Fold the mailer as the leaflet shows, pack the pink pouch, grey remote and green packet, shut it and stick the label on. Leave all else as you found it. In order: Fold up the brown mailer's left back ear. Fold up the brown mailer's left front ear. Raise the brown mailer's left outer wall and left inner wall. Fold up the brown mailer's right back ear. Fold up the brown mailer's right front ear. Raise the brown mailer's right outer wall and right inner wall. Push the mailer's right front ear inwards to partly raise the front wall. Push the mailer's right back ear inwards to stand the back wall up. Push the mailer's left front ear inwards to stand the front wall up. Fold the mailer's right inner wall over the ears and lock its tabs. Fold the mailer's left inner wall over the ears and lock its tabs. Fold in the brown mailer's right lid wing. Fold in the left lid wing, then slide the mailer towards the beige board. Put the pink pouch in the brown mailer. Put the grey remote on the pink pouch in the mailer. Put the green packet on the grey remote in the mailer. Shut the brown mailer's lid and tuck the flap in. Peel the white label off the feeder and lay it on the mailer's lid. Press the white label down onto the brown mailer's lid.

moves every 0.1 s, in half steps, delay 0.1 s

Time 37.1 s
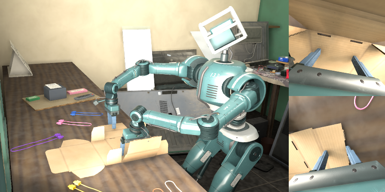C518 R460678647502600495461506592057e502609708 L493679574491597522408501461100e567626532

R513452466
R515458460
R515470465494498497500
R499498498490498494500
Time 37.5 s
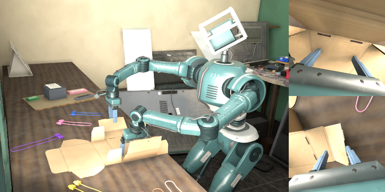C518 R462667643502600494461506592057e501604707 L493679574491597522408501461100e566627531

R481530533489500492500
R478562539490500494500
R484574522494500497500 L499546498
R498554496494500497500
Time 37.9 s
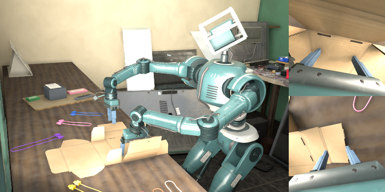C518 R460675648505599488461513591056e503607711 L493679574491597522408501461100e567627531

R507516476493500495500e500502496
R511472462491500496500
R520450448491500496500
R527476436490498494500
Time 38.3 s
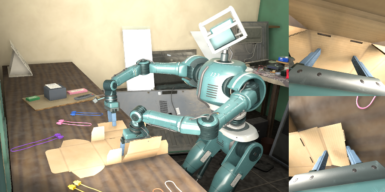C518 R461674646506598484462517591058e503608711 L493679574491597522408501461100e566626532

R528520433
R522544443495500496500
R517534450
R511502462
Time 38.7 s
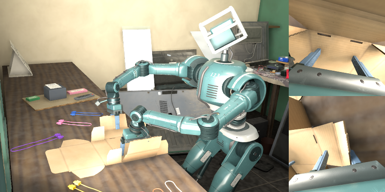C518 R467677633509598480462522590056e501610706 L493679574491597522408501461100e566626532

R508464473e495478487
R509442470e497468490
R514440463499500498500e497470481
R517446452e496476475
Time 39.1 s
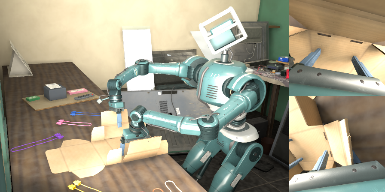C518 R470668626509597479462523590056e500607703 L493679574491597522408501461100e566627532

R522456443499500498500e496478463
R535472438e496484463
R549488442e497488465
R566504449
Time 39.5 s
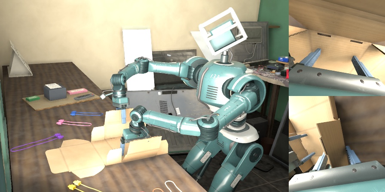C518 R476659614510597478462524589056e500603696 L493679574491597522408501461100e566627531

R578518463
R578516490
R576510519502500499497
R573500538504498500508
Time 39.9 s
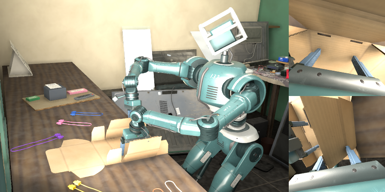C518 R493660609509597478462524589056e499601693 L493679574491597522408501461100e566627531

R569492545506500503500
R570498546508502514500e507472526
R566508547509504525500
R552530551505504531500
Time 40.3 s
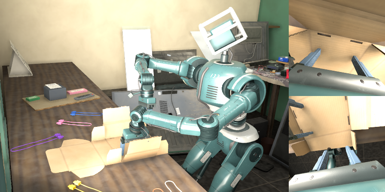C518 R507659616503598481461518590056e501598700 L493679574491597522408501461100e566627532

R534552555503504530500
R512574539501502522500
R496584518500500513500
R493560504501500506500
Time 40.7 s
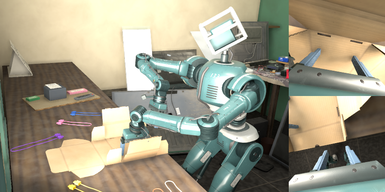C518 R516671627480597484461507592055e501598703 L493679574491597522408501461100e566627532

hold
R495504498
hold
hold
hold
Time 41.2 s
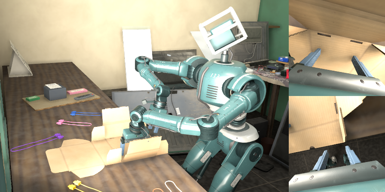C518 R516676628478596485461506592055e501602703 L493679574491597522408501461100e566627532

R494504497e501492493
R491506496e500494496
hold
hold
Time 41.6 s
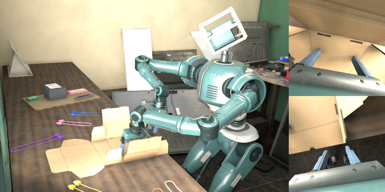C518 R515676627478596485461506592055e500601702 L493679574491597522408501461100e566627532

R496504497
hold
R495502498
R486492494501500497500
R471480488503500496500
R465468485503498494500
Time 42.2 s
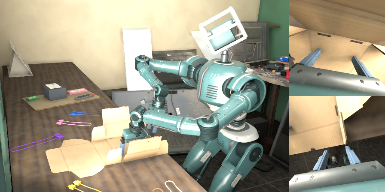C518 R513674627479597485461506592055e501601702 L493679574491597522408501461100e566627532

R466460484505498493500
R458458481505500493500
R452464478505498493500
R444472476504498491500
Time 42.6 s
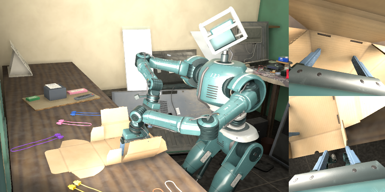C518 R507665624485598489461505592055e501597702 L492679574491597522408501460099e566627532

R438480472503498489500 L503546501
R432490471504498486500
R431502469506498486500e496502466
R437516470506498486500
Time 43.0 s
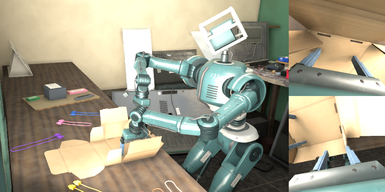C518 R496660619495600492461505592055e500595698 L492679574491597522409501459099e566627532

R442524472505498488500
R447524476
R447516476498498501500
R438502474494500510500
